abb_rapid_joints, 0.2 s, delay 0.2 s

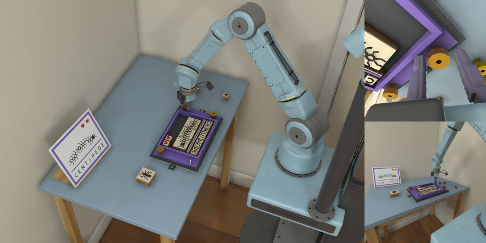R joints 21 39 14 112 -27 36 -59, 528 -88 51, 0 0 -100, 82 -57 0, 35. Torso joints 461. Base. Camera 34 1140 1331, 27 -64 -72, -92 -39 0
MoveAbsJ [20.6,39.4,13.6,111.9,-26.6,35.5,-59.4], vmax, fine, tool0;
g_MoveTo 35.5;
Set_torso [461.4];
Set_base [0.0,0.0,0.0];

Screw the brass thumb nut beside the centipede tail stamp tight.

MoveAbsJ [31.5,41.6,26.2,111.6,-41.5,39.5,-100.8], vmax, fine, tool0;
